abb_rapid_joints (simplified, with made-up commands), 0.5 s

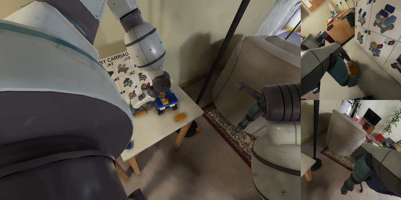R joints 57 9 -46 122 6 -115 49, 597 74 1000, 0 0 -100, 100 0 0, 119, tips 21 -14 152, 30 130 154, 6 130 155. L joints -45 122 10 120 -79 60 32, 316 457 774, 1 0 -100, 99 -14 1, 48, tips 22 -11 153, 22 -105 155, 8 -54 93. Torso joints 496. Base. Head 58 53. Camera 144 63 1455, 31 51 -80, 85 -52 0
T_ROB_R: MoveAbsJ [56.8,8.6,-45.9,122.1,5.7,-115.2,48.8], v10, fine, tool0;
T_ROB_R: g_MoveTo 119.0;
T_ROB_R: Set_thumb [21.3,-13.5,151.9];
T_ROB_R: Set_index [30.0,129.6,153.6];
T_ROB_R: Set_middle [5.7,130.3,154.5];
T_ROB_L: MoveAbsJ [-45.4,122.3,9.6,119.6,-79.4,59.7,32.3], v10, fine, tool0;
T_ROB_L: g_MoveTo 48.0;
T_ROB_L: Set_thumb [21.6,-11.1,153.1];
T_ROB_L: Set_index [21.7,-104.6,154.5];
T_ROB_L: Set_middle [8.2,-54.3,92.9];
Set_torso [496.3];
Set_base [0.0,0.0,0.0];
Set_head [58.5,53.3];

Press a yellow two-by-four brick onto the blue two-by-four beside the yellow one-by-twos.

T_ROB_R: Set_index [30.0,129.5,153.6];
T_ROB_R: Set_middle [5.7,130.2,154.5];
T_ROB_L: MoveAbsJ [-45.4,122.3,9.5,119.7,-79.7,59.5,32.7], v10, fine, tool0;
T_ROB_L: g_MoveTo 41.2;
T_ROB_L: Set_thumb [21.6,-16.1,153.1];
T_ROB_L: Set_index [21.7,-99.6,154.5];
T_ROB_L: Set_middle [8.0,-54.3,93.4];
Set_base [0.1,-0.1,0.0];
